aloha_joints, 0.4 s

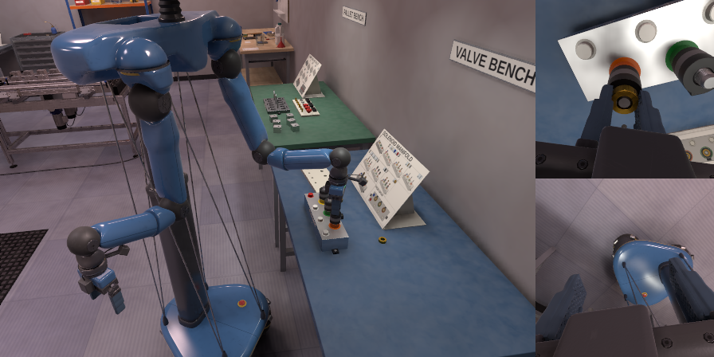R joints 97 -7 120 0 -113 0, 44 -513 152, 0 0 -100, -99 12 0, 94. L joints -7 18 88 0 -105 -170, 540 163 142, 0 0 -100, -7 100 0, 27. Torso joints 845. Base. Camera 761 -950 959, -35 78 -52, 92 40 -3
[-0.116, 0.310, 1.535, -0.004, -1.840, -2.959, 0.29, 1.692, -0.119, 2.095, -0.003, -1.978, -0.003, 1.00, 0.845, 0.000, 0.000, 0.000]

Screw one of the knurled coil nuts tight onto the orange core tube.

[-0.116, 0.309, 1.532, -0.004, -1.840, -2.843, 0.41, 1.691, -0.119, 2.095, -0.003, -1.977, -0.002, 1.00, 0.845, 0.000, 0.000, 0.000]
